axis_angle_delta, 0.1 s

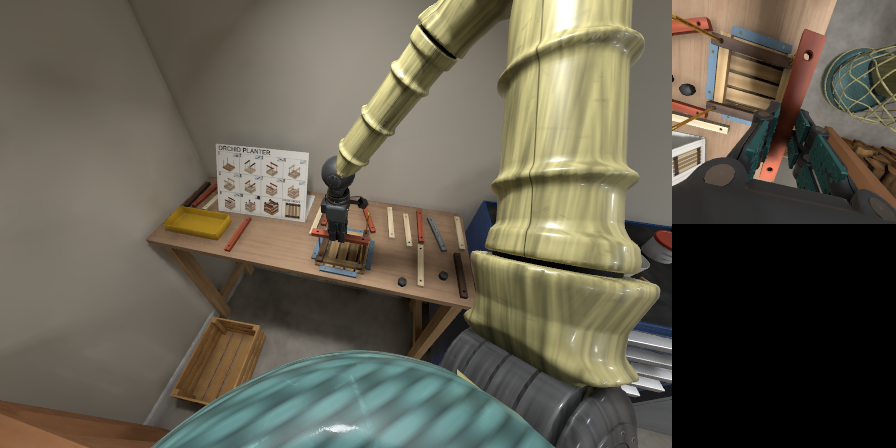R 585 -281 196, 0 0 -100, -76 65 0, 21. Base. Head -27 46. Camera 122 -38 782, 62 -32 -72, -45 -89 0

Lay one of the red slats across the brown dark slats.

position: 0.6 -0.4 -0.4; rotation: -0.65 -0.74 -0.16 0.1; gripper: 0.0
base: 0.0 0.0 0.0
